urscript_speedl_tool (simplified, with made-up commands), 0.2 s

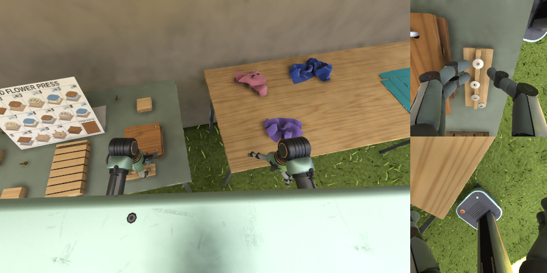R 276 708 195, 1 100 0, 77 -1 -64, 126, tips 0 -98 130, 12 96 133, -12 96 132. L -273 746 212, 0 100 -1, 18 -1 -98, 26, tips 0 22 146, 12 -21 147, -12 -21 147. Base. Camera 803, 0 89 45, 100 0 0

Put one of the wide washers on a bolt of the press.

right: speedl(in_tool([-0.001, 0.001, -0.001, 0.00, 0.00, 0.00]), a=5)
right: rq_move(0)
right: set_thumb([0.000, 0.000, 0.000])
right: set_index([0.000, 0.000, 0.000])
right: set_middle([0.000, 0.000, 0.000])
left: speedl(in_tool([0.000, -0.002, 0.114, 0.03, 0.00, 0.00]), a=5)
left: rq_move(201)
left: set_thumb([0.000, 0.000, 0.000])
left: set_index([0.000, 0.000, 0.000])
left: set_middle([0.000, 0.000, 0.000])
set_base([0.000, 0.000, 0.00])
